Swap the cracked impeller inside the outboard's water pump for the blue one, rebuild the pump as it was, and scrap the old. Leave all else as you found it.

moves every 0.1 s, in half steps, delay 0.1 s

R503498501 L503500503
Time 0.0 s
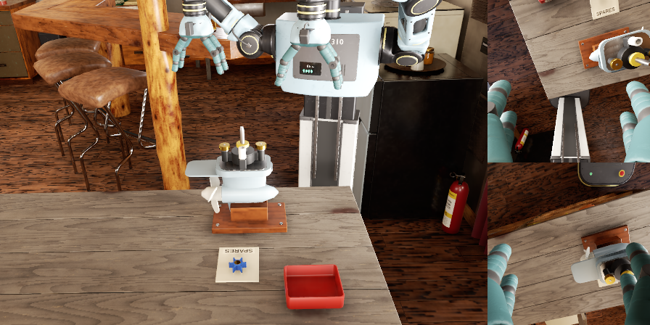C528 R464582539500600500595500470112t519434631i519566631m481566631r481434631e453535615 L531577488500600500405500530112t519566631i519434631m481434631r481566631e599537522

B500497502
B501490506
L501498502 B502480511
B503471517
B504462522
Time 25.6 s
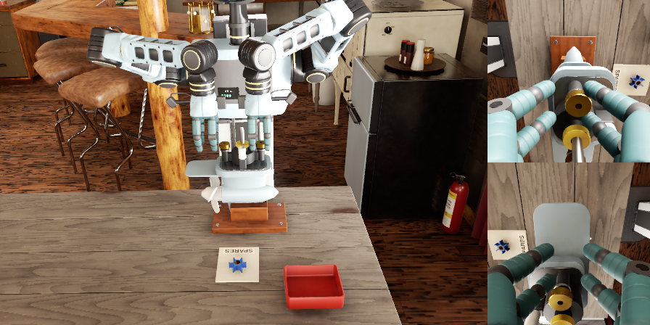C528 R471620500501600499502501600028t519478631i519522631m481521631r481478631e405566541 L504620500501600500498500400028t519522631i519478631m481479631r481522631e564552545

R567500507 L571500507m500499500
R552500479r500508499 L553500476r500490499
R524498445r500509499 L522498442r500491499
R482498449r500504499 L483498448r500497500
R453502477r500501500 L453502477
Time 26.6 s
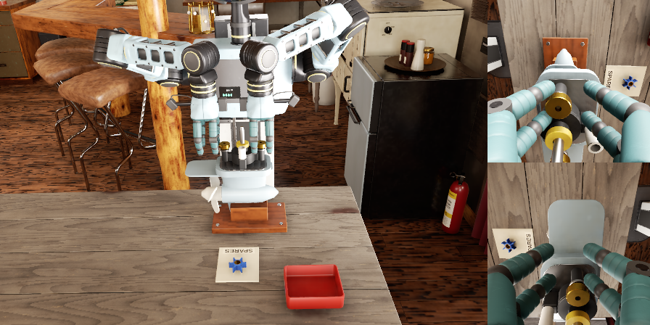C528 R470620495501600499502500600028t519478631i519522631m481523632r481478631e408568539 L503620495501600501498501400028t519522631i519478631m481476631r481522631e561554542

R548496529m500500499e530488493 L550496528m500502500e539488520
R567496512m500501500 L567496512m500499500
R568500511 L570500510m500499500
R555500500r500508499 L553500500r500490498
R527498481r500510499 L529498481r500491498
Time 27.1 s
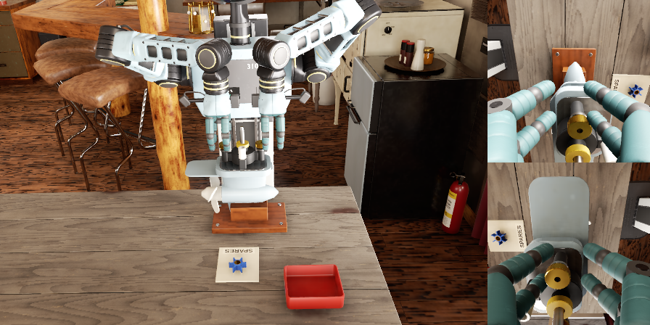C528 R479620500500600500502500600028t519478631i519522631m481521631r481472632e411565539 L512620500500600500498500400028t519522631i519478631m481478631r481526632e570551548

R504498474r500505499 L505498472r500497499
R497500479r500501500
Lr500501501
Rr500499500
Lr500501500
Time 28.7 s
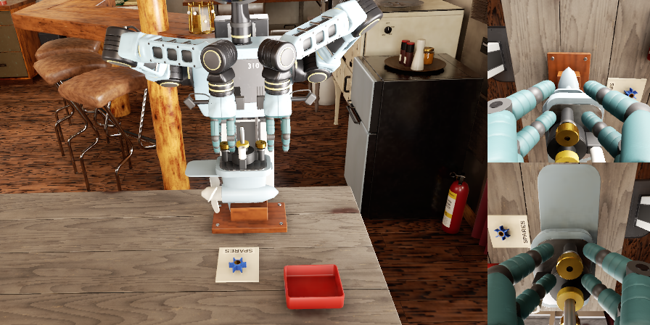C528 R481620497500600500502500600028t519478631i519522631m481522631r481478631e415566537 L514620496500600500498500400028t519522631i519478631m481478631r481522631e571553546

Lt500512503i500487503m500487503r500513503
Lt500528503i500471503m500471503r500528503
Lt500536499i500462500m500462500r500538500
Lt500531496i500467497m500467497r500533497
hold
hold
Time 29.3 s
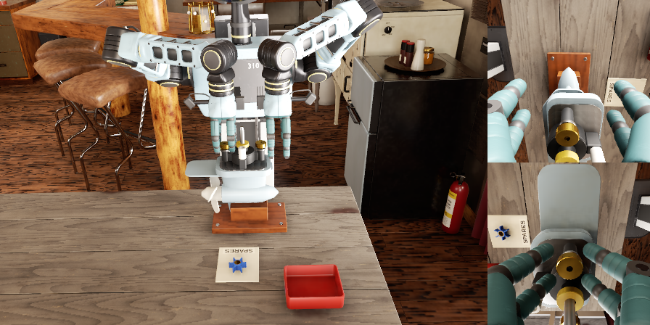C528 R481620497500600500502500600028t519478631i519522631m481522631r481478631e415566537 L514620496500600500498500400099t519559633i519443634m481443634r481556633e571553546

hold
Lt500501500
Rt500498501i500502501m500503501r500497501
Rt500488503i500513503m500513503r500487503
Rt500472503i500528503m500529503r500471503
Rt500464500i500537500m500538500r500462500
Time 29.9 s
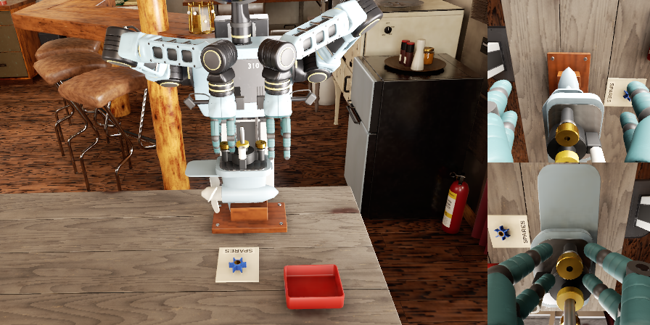C528 R481620497500600500502500600031t519476632i519523632m481523631r481477632e415566537 L514620496500600500498500400112t519566631i519434631m481434631r481566631e571553546

Rt500469496i500533497m500533497r500467497
Rt500482496
hold
hold
hold
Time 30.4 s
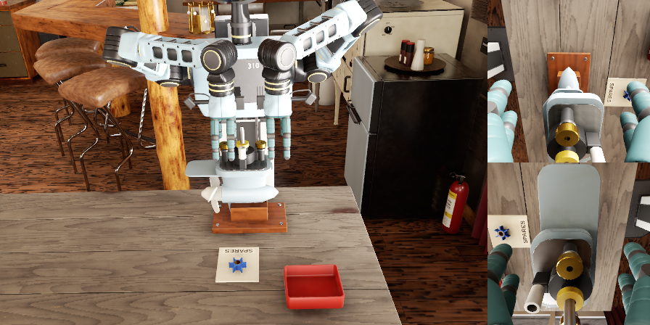C528 R481620497500600500502500600112t519435631i519565632m481565631r481435632e415566537 L514620496500600500498500400112t519566631i519434631m481434631r481566631e571553546

R497502503500502500500t500512500i500488500m500488500r500512500 L496502502500502500500t500488500i500512500m500512500r500487500
R493504503500504500500i500488500r500512500 L495504502500504500500
R491506504500506500500t500511500i500489500m500488500r500511500 L492506501500506500500t500489500m500511500r500488500
R491506504500508500500t500511499i500490499m500489499r500510499 L490506502500508500500t500489500i500510499m500510499r500489500
R491506504500508500500t500511497i500490499m500489498r500510499 L489506500500508500500t500488498i500510500m500511500r500488497
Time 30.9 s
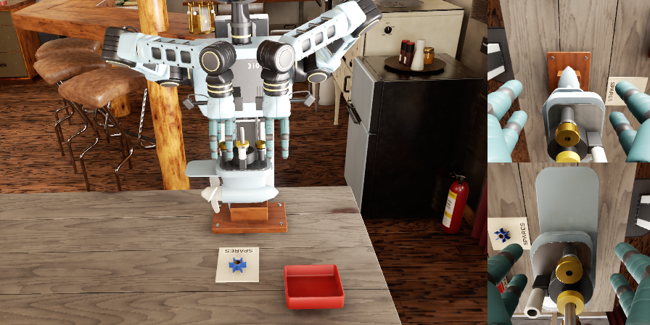C528 R480621497500600500505500600091t519447631i519554632m481553631r481446632e414566537 L513620496500600500496500400092t519554631i519446632m481446632r481553631e570553546

R491506504500508500500t500512492i500489496m500489493r500511495 L490506502500508500500t500489493i500511496m500511495r500488492
R491506504500508500500t500517483i500488488m500486486r500512488 L490506502500508500500t500486485i500511489m500512488r500486485
R491506504500508500500t500515484i500483482m500484483r500517482 L490506502498508501500t500485483i500515484m500517482r500485483
R491506504500508500500t500511488i500486485m500487486r500514485 L490506502498508501500t500488487i500515484m500514485r500487487
R491506504500506500500t500504495i500489488m500490489r500511488 L490506502500506500500t500492492i500512488m500511489r500491491
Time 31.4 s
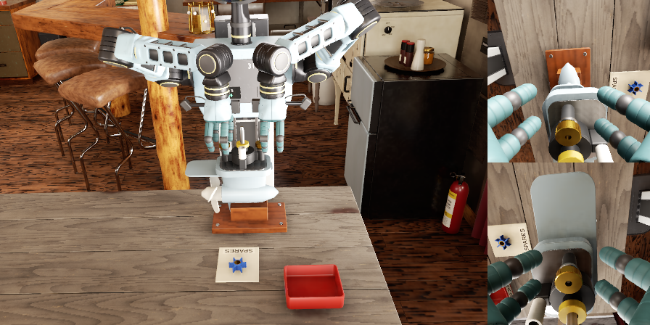C528 R478622497500600500510500599051t518469616i519537622m481535620r481464622e413567538 L511622496500600500490500400055t519533618i519462623m481464622r481534619e569554544

R491506504500506500500t500502497i500496495m500497496r500504495 L489506500500506500500t500497497i500508492m500504495r500497496
R493506503500506500500t500502498i500498497m500498497r500502497 L489508500500506500500t500498498i500503496m500502497r500498497
R493506503500508500500t500501500i500499500m500499500r500501500 L490508502500508500500i500502498m500502498
R493506503500508500500t500504498i500493497m500493497r500507497 L492506501500508500500t500496498i500504499m500505498r500494498
Rt500500499i500499499m500499500r500501499 L495504502t500500499i500500499m500501499r500499500
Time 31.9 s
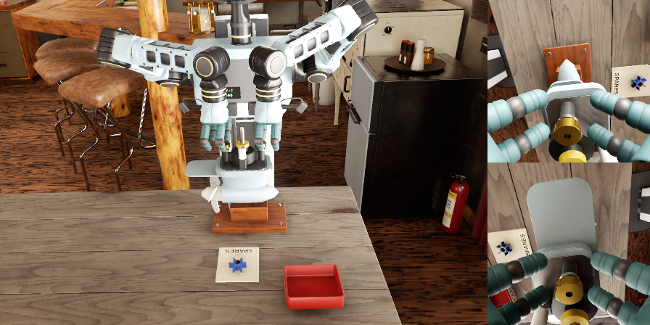C528 R476624498500600500515500599036t518474610i519527611m481526610r481474611e411567538 L509624496500600500485500401035t519525610i519474610m481474611r481526610e567555543

Rt500503498i500495498m500495498r500505498 Lt500501500
R499500503t500499500i500502499m500502500r500498500 L499500503
Ri500502500
Rt500498501 Lr500501500
hold
hold
hold
R502498504 L502498504
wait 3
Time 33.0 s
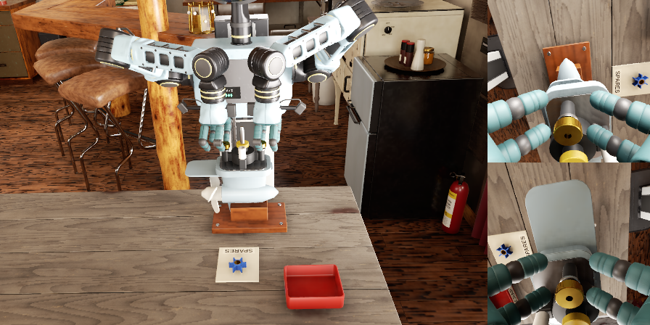C528 R476624498500600500517500598034t518475610i519525610m481524609r481475609e410567538 L508624496500600500483500402034t519525609i519475609m481475610r481525610e567555543

R499500503t500504500i500496500m500495500r500505500 L501500502t500495500i500505500m500503499r500496499
R499502503 L501502502
Rt500504500i500496500m500495500r500505500 Lt500495500m500504500r500496500
Rt500506500i500494500m500495500r500505500 Lt500495500i500505500m500505500r500495500
Rm500501500r500500499 Lt500495500i500505500m500505500r500495500
Rt500506500i500494500m500501500 Lt500495500i500505500m500505500r500495500
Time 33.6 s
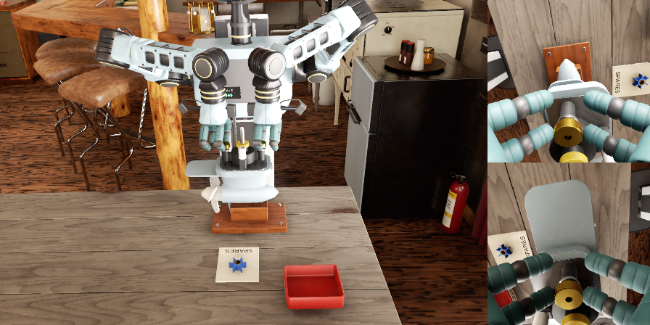C528 R476624498500600500517500598024t518480610i519520610m481520609r481480610e410567538 L508624496500600500483500402023t519519609i519480609m481479609r481521609e567555543

Rt500506499i500494499r500500499 Lt500495500i500505500m500500499r500500499
Rt500505500i500494500 Lt500495500i500505500r500501499
Rt500505500i500495500 Lt500495500i500505500m500500499
Rt500505500i500495500 Lt500495500i500505500
Rt500505500i500495500 Lt500495500i500505500
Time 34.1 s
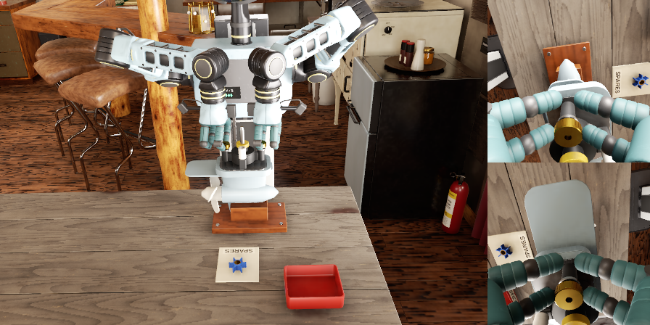C528 R476624498500600500517500598007t518489609i519512609m481521609r481479609e410567538 L508624496500600500483500402008t519511609i519487609m481480609r481520609e567555543

Rt500505500i500495500 Lt500495500i500505500
Rt500502500m500499500 Lt500496500i500505500
Rt500500499i500498498m500496498r500503499 Lt500500499i500501499m500502499r500498499
Rm500497498 Lt500500498i500501497m500503498r500497498
R501498502500494500500i500499498 L500498504500494500500i500501497
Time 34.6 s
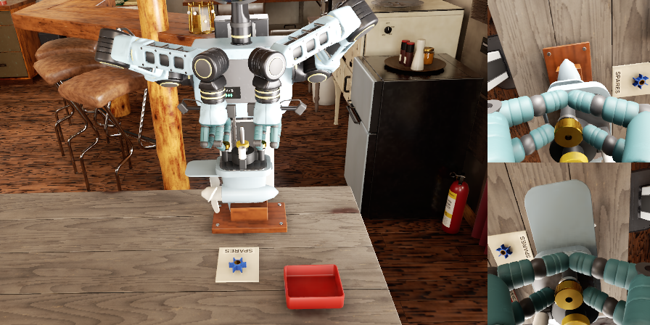C528 R476624498500600500517500598000t518493610i519507610m481520609r481479609e410567538 L508624496500600500483500402000t519506610i519492610m481480609r481520609e567555543

R500498500501480502500t500502499i500498499m500497499r500504499 L500498504498480501500t500497499i500504498m500505498r500495498
R501498497501468502500i500498499 L501498506498468501500i500503499m500504499r500496499
R500498496500462500500 L501498508500462500500t500498500r500497499
R500498496499462498500m500497499 L500498509500462500500i500502499
R501496497499466498500 L500496509500466500500t500499499
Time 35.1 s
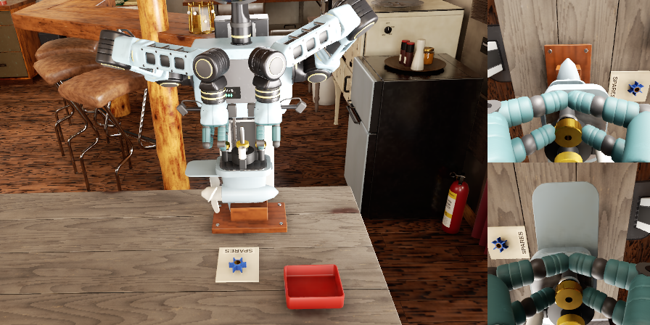C528 R476624497500600500502500600000t518494609i519507609m481519609r481480609e411568537 L508624496500600500498500400000t519505609i519493609m481481609r481519609e567554544

R501492497498472501500 L499492507500472500500
R502488499498478501500 L501486506500478500500e493490508
R501476502r500503498 L500476504t500499499e493488510
R501460502500496500500 L500462504500496500500i500502499
R494450505500504500500 L505450506500504500500
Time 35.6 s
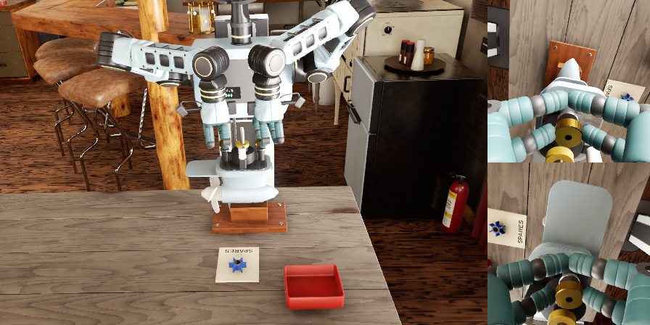C528 R476623496500600500482500598000t518494609i519507609m481520609r481481609e411569537 L508623497500600500518500402000t519506609i519493609m481481609r481519609e566552545

R483448510500508500500 L515448515500508500500
R462458519500512500500 L531458530500512500500
R435474531500514500500e445490533 L552474547500514500500
R411488540500514500500e422496546 L571488565500516500500t500500499i500501498e586504540
R391496549500516500500 L588498579500516500500e606518547
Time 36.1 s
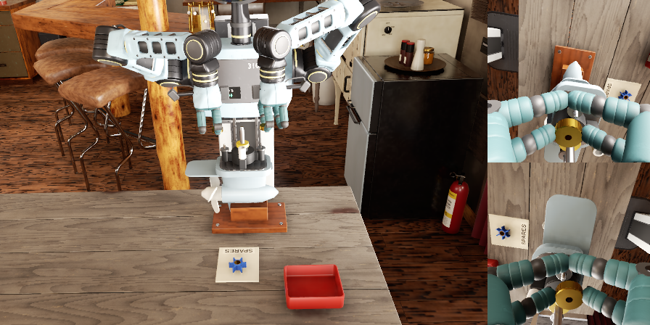C528 R470614498500600500488500599000t518494609i519507609m481520609r481481609e406565541 L512614501500600500512500401000t519506609i519493609m481481609r481519609e571549550

R387508551501518502500 L591512582502518499500i500501499e614538543
R391524549501518502500 L587528577502518499500e609554537
R407550542503516501500 L573554564502514499500t500499500
R427576533 L554580548e568560511
R451600522 L536604532501504497500i500502499e545560493
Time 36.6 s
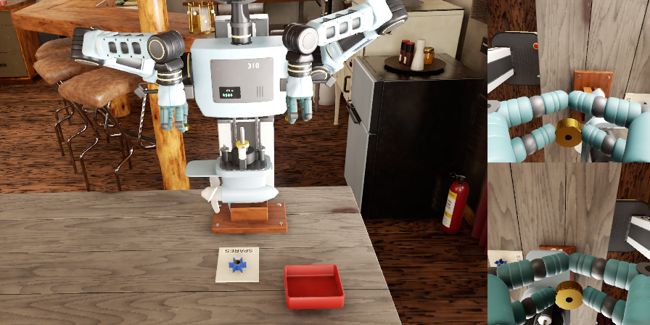C528 R447617508500600499500501600000t518494609i519507609m481520609r481481609e386570554 L530617517499600499500499400000t519506608i519492608m481481609r481519609e594557560

R473618512i500499499 L519618518t500498499e525552478
R490628507 L509628509e510554465
R497632503 L502630505e505560458
R500634504 L500632504e503574453
R500634504 L499632503t500499499e502572455
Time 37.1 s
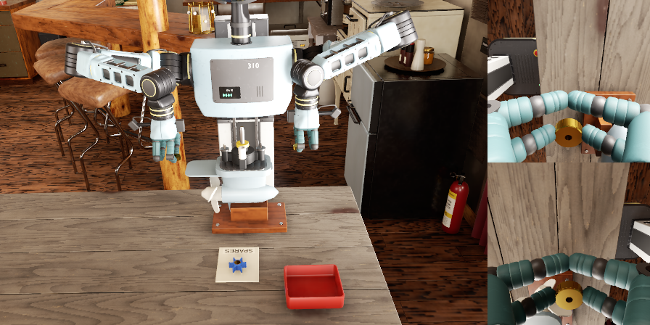C528 R441641510500600500502500600000t518494609i519507609m481520609r481481609e380579556 L535642521500600500498500400000t519505609i519493608m481481609r481519609e600569555

R500632504 L499630503e498578457
R499630503 L502628504e494572463
R499616503i500498499 L502616504e495572469
R501596502 L502594504e491560475
R501570502 L499570503e494544483
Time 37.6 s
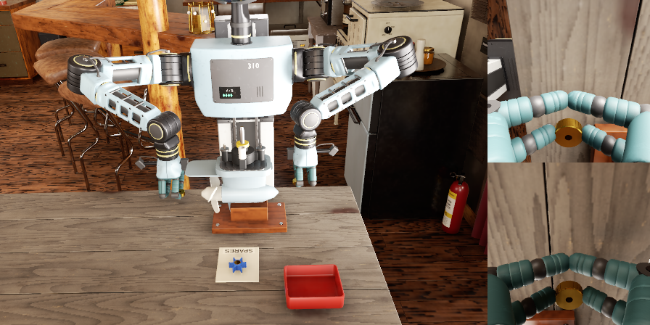C528 R441670510500600501502499600000t518494609i519507609m481520609r481481609e382588551 L535670521501600501498501400000t519506608i519493608m481481609r481519609e599584547

R501550502 L501550502
R501532502 L501532502
hold
hold
Li500501499
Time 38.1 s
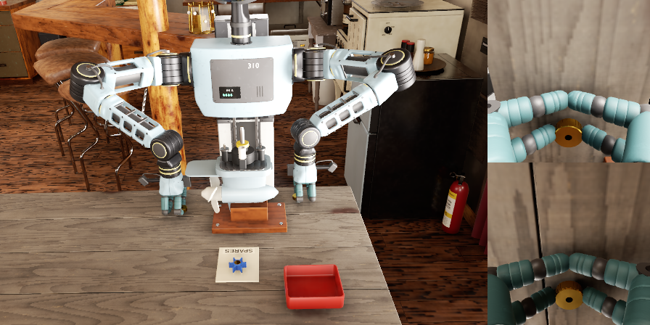C528 R441681510500600500502500600000t518494609i519507609m481520609r481481609e383592548 L535681521500600500498500400000t519506608i519493608m481481609r481519609e598591544

Lt500500499
hold
hold
Lt500499500
L500500500
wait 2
Rt500500499i500499499
Rt500496500i500503500m500498499r500501499 L500500500t500504500i500497500m500501499r500499499
Rt500488501i500511501m500501500r500498500 Lt500511501i500490501m500498500r500502500
Rt500485501i500515501m500503500r500497500 Lt500516501i500486501m500496500r500504500
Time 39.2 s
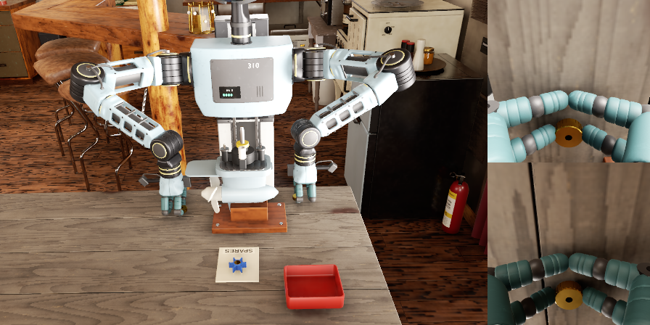C528 R441681510500600500502500600001t518492608i519508609m481520609r481480609e383592548 L535681521500600500498500400001t519508609i519491608m481481609r481520609e598591544

Rt500488500i500513500m500504500r500497500 Li500487500m500496500
Rt500493500 Lt500509500i500492500m500496500r500503500
Lt500505500m500498500r500501500
Lt500504500
R499496503 L499498503
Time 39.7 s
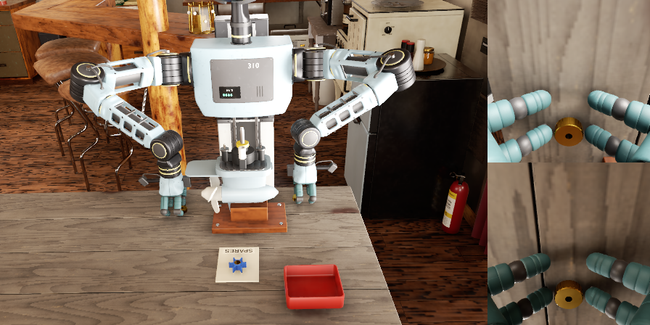C528 R441681510500600500502500600030t518477609i519523609m481523609r481477609e383592548 L535681521500600500498500400030t519524609i519477609m481477609r481523609e598591544

R499480503 L499480503
R501456502 L499458503t499500500
R501424502 L501424502t500499500
R501396502 L502398504t500498500
R501378502 L501380502
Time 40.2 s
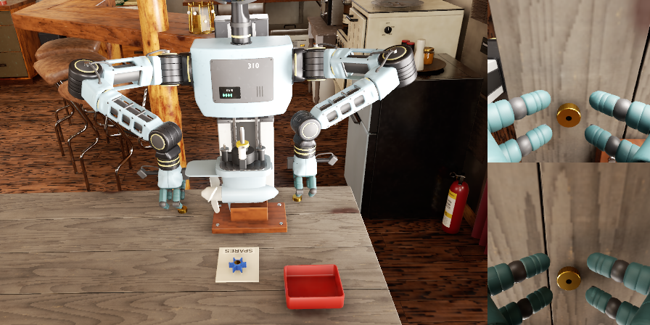C528 R441673510500600500502500600030t518477609i519523609m481524609r481477609e382590550 L535673521500600500498500400031t518524609i519477609m481477609r481523609e600589546

R501370502e493454523 L501372502e514452531
R501366502 L501368502e509452529
R501366502 L499366503e505452526
R502364504 L499366503e502456523
R503364503 L498366501e497458519
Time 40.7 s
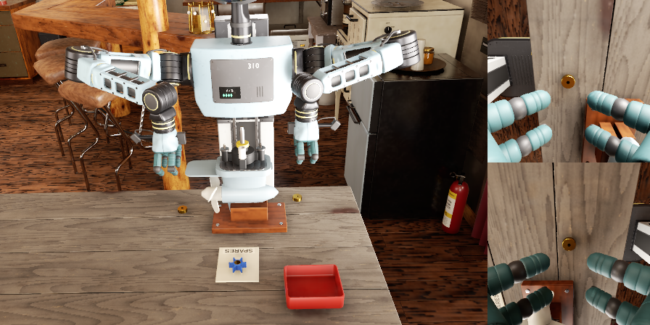C528 R441645510500600499502501600030t518477609i519523609m481524609r481477609e380581555 L535645521500600499498499400030t518523609i519477609m481477609r481523609e603579553

R511368500 L494368496e488456512
R521374493 L484374489
R542394486 L470392476
R562414477 L453414460
R588444467 L432440441
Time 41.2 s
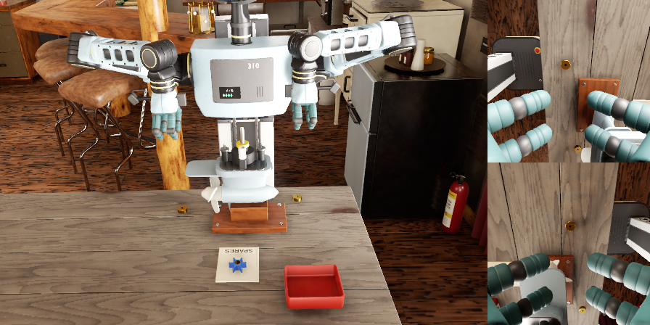C528 R445619509500600500502500600030t518477609i519523609m481524609r481477609e383572556 L532619518500600499498499400030t518523609i519477609m481477609r481523609e600570554

R606466459 L416464426
R616486457 L409484420
R615496457e604478443 L409496420
R597510467 L422510434499500503500
R574524475 L441524452
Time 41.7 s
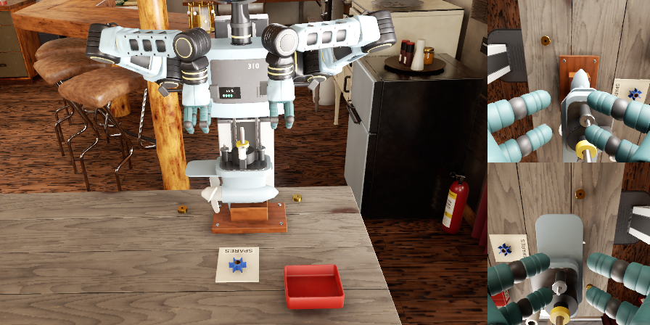C528 R467613500499600501502499600030t518477609i519523609m481524609r481477609e402565544 L514613502501600501498501400030t518523609i519477609m481477609r481523609e581564542

R546542486 L464544473
R525556493 L480556485
R510556498 L490558493e495516489
R503548501 L497546499
R501530502 L499528503
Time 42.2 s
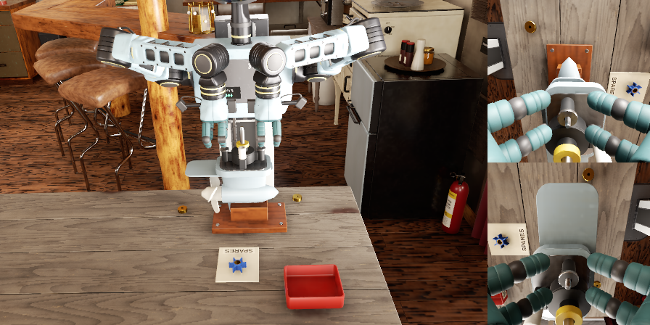C528 R476623497500600500502500600030t518477609i519523609m481524609r481477609e411567538 L508623496500600501498501400030t518523609i519477609m481477609r481523609e573567537

hold
hold
L501500502
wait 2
R499500503t500505500i500495500m500495500r500505500 L499500503t500495500i500505500m500505500r500495500
R499502503 L499502503
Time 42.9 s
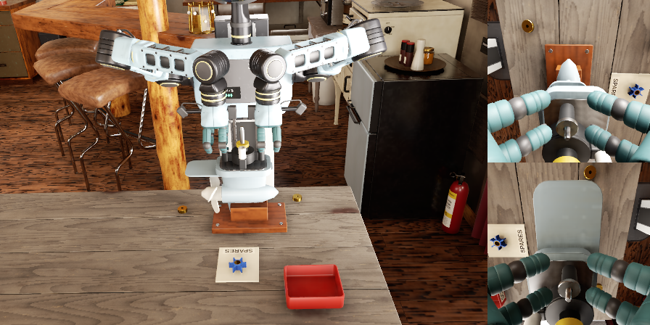C528 R476626497500600500502500600030t518477609i519523609m481523609r481477609e411568538 L508626496500600500498500400030t518523609i519477609m481477609r481523609e573568536

Rt500505500i500495500m500495500r500505500 Lt500495500i500505500m500505500r500495500
Rt500505500i500495500m500495500r500505500 Lt500495500i500505500m500505500r500495500
Rt500505500i500495500m500495500r500505500 Lt500495500i500505500m500505500r500495500
Rt500505500i500495500m500495500r500505500 Lt500495500i500505500m500505500r500495500
Rt500505500i500495500m500499500r500501500 Lt500495500i500505500m500500501r500500501
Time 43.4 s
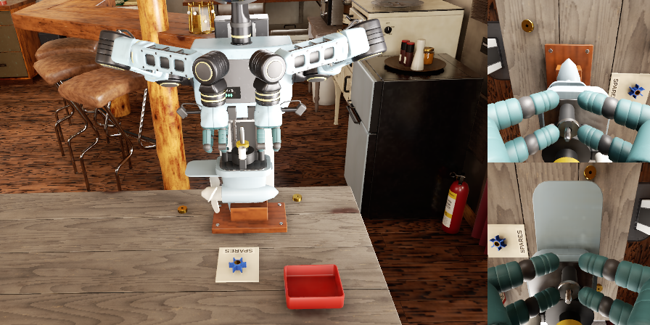C528 R476626497500600500502500600014t518485609i519515609m481516609r481484609e410568538 L508626496500600500498500400013t518514609i519485609m481484609r481515609e573568536

Rt500505500i500495500m500501500r500499500 Lt500495500i500505500m500499500r500501500
Rt500505500i500495500m500501500r500499500 Lt500495500i500505500
Rt500505500i500495500 Lt500495500i500505500
Rt500505500i500495500 Lt500495500i500505500
Ri500495500 Lt500498500i500503500
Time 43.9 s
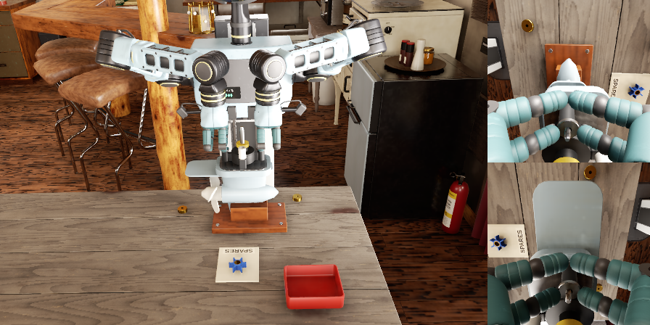C528 R476626497500600500502500600000t518493609i519508609m481516609r481484609e410568538 L508626496500600500498500400000t518507609i519492609m481484609r481516609e573568536

Rt500501499i500499499m500497499r500502499 Lt500500499i500501498m500503499r500497499
Rt500500498i500499498r500503499 Li500501498
Rt500502498i500498498m500496499r500504499 Lt500498499i500502498m500504499r500496499
Rm500497499 Lt500498499
Rr500503499
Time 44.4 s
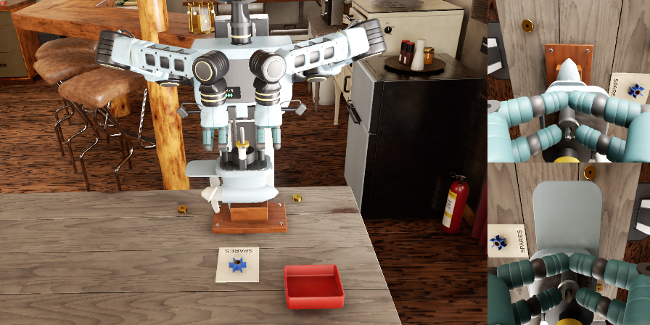C528 R476626497500600500502500600000t519494609i519507609m481514609r481486609e410568538 L508626496500600500498500400000t518506609i519493609m481486608r481514608e573568536

R501498502 L501498502
R501494502 L501494502m500502499r500498499
R501490502 L501488502
R499482503 L501482502
R499472503 L499472503
R499458503 L499460503
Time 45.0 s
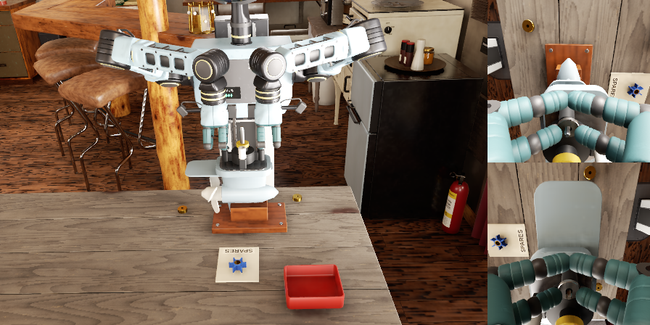C528 R476624497500600500502500600000t519495609i519507609m481514609r481486609e411568538 L508624496500600500498500400000t518506609i519493609m481486609r481513608e573567536

R495448504 L504450505
R485446507t500501499 L514446511
R465454514 L531454521
R439470521 L553470535
R410486529 L575486550
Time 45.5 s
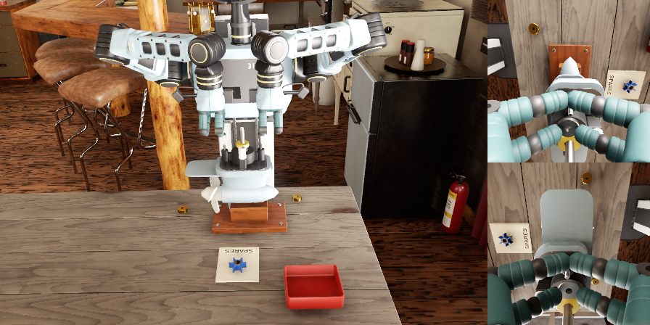C528 R474616498500600500502500600000t519494609i519507609m481514609r481486609e409565540 L509616497500600500498500400000t518506609i519493609m481486608r481513608e575564539

R391494536t500501499 L593494561
R377500540e405518562 L605500569
R372500542 L611502571e600522571
R376510540 L605514569
R386526538 L597530564501500497500
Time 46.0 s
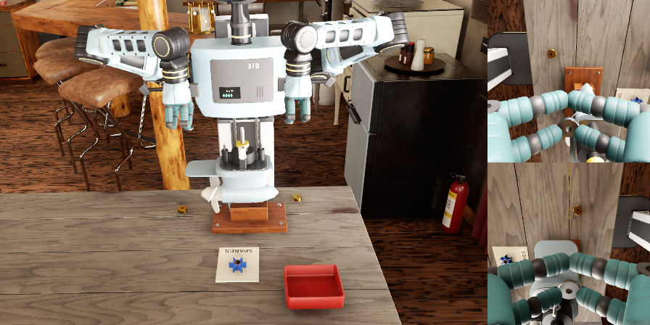C528 R451613504501600499502501600000t519494609i519507609m481514609r481486609e390567551 L529613510499600499498499400000t518506609i519493609m481486608r481513608e594567550

R402550531t500501499i500499498 L578556553
R425576523 L558582537
R450598516i500499499 L539604524
R472618510 L521620513
R487628506 L510626507t500499499e513538499
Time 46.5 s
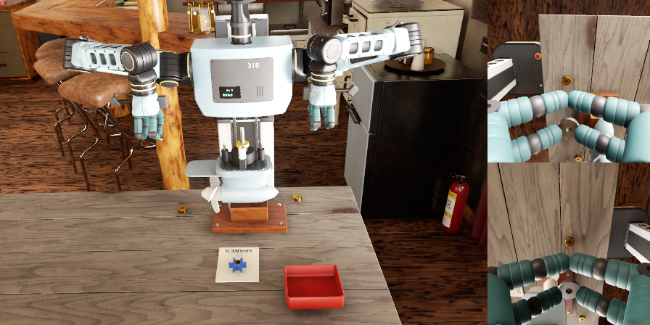C528 R431625510501600500502500600000t519494609i519508608m481514609r481486609e376578563 L545626520500600499498499400000t518506609i519493609m481486608r481513608e609577562

R495632504e493534494 L502630505e504534489
R499632503 L500630504e502532486
R500632504i500498499 L500630504e497534479
R502632504 L501630502e493534475
R501630502 L501626502
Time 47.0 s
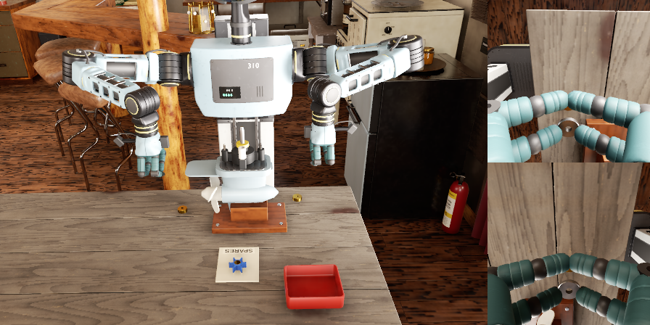C528 R429653510500600501502499600000t519494609i519508608m481514609r481486609e374586562 L546654520500600500498500400000t518506609i519493609m481486608r481513608e610585560

R501616502 L501614502
R499596503 L499592503e493538479
R499570503 L499568503e496538486
R501550502 L499548503e495528489
R501530502 L501530502
